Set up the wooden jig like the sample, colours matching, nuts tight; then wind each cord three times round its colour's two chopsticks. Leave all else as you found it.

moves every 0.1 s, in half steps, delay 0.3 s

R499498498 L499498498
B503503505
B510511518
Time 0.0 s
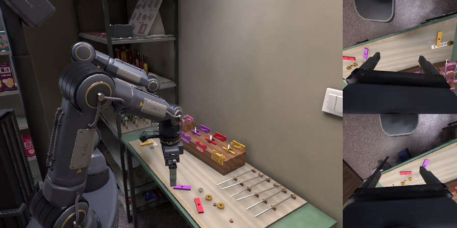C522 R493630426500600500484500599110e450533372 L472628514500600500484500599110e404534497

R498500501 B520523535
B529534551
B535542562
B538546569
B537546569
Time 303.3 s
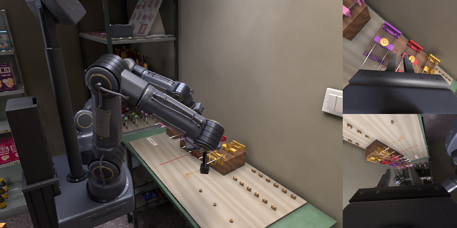C522 R519612442497562579400501496050e454534401 L528632542541586530590468471020e436559557

L447502477460416486500e477482498
L445502478460414486500e476482499
L445502478461414487500e476480496
L447500477464414488500e476478492
L447502477465416490500
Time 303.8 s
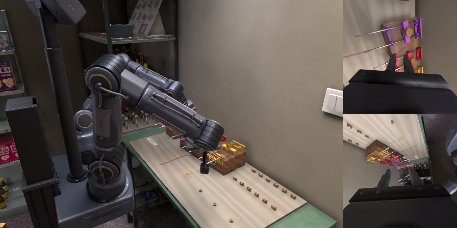C522 R519612442497562579400501496050e454534401 L515633536533591525577459549020e430553556

L448502479467414490500
L447500477468412492500
L447500477470410494500
L447500477470410494500
L448502479472410494500
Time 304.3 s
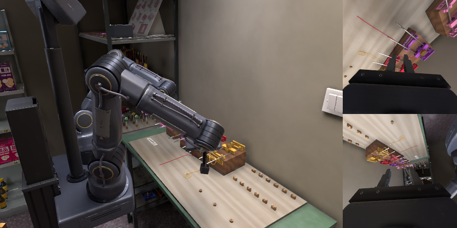C522 R519612442497562579400501496050e454534401 L502633530526595519514477596020e423547553

L447502477473410496500e476482489
L447502477475410498500e475484490
L445500478477410498500e473484489
L445500478478408500500
L447500477481408500500
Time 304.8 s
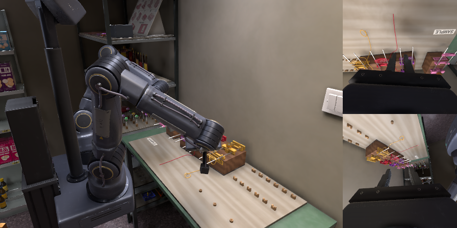C522 R519611442497562579400501496050e454534401 L490634525518597513445499584020e416542550

L448500479482408502500
L447500477484408501500
L447500477485408503500
L447500477486408504500
L448500479487408506500
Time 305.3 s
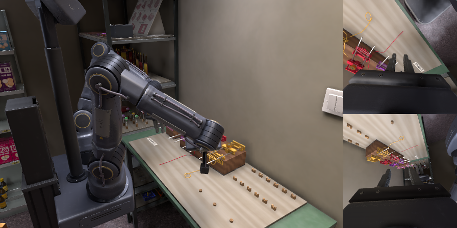C522 R519612442497562579400501496050e454534401 L477634519510599507402509517020e409537545

L452502481490416507500
L459500484492428505500
L468500487495446503500
L478498493498466504500
L487500494499482503500
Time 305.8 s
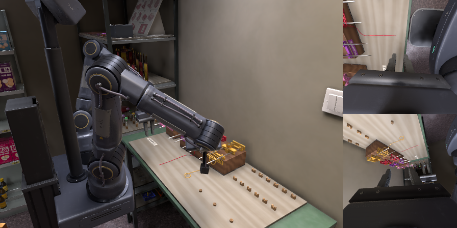C522 R519612442497562579400501496050e454534401 L463635513502600501422502437020e402534541

hold
L497500499500498500500
hold
hold
B499501504
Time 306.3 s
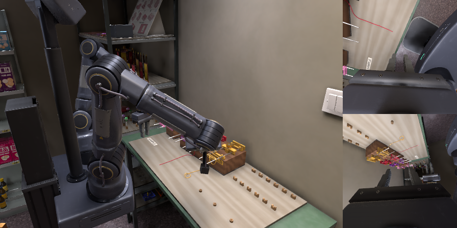C522 R519612442497562579400501496050e454534401 L461635512500600500434500425020e401534540

B497506514
B493512530
B489519546
B485524559
B483527567
B482529573
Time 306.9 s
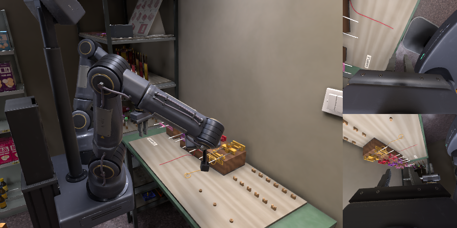C522 R517612450493562578400501490050e454534408 L455635517500600500438500421020e390534542

B482529575
B482528570
B483526565
B487521553
L499498498 B491515540
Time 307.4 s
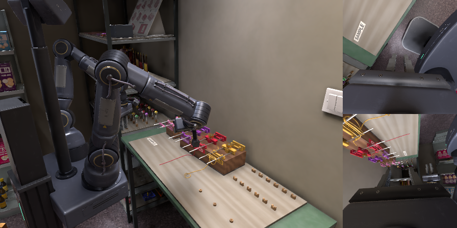C522 R499612490472562573407501464050e451534430 L421635538500600500462500408020e355534545

B495509523
B500506511
B509511511
B519523523
B528535535
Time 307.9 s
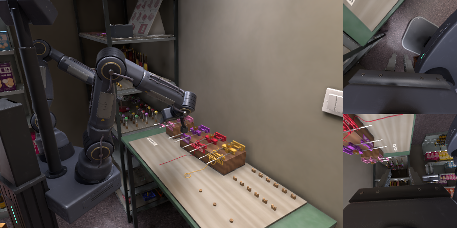C522 R487611505463562569412501453050e447534441 L404635543500600500473500404020e338534543

B534543542
B536546544
B533543541
B527535535
B517522523
